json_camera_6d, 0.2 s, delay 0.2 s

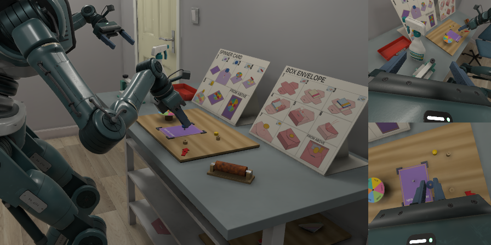R 3 -3 1195, 50 71 50, 43 30 -85, 19. L -257 -328 1572, 71 66 -24, -54 30 -78, 110. Base. Camera 456, 1 -94 -33
{"right": {"position": [0.003, -0.003, 1.195], "rotation": [0.755, -0.637, 0.156, 0.429, 0.300, -0.852], "gripper": 0.019}, "left": {"position": [-0.257, -0.328, 1.572], "rotation": [0.444, -0.688, -0.574, -0.542, 0.304, -0.783], "gripper": 0.110}, "base": [0.000, 0.000, 0.000]}

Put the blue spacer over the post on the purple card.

{"right": {"position": [0.000, -0.012, 1.240], "rotation": [0.754, -0.638, 0.156, 0.428, 0.298, -0.853], "gripper": 0.014}, "left": {"position": [-0.257, -0.328, 1.572], "rotation": [0.444, -0.688, -0.574, -0.542, 0.304, -0.783], "gripper": 0.110}, "base": [0.000, 0.000, 0.000]}
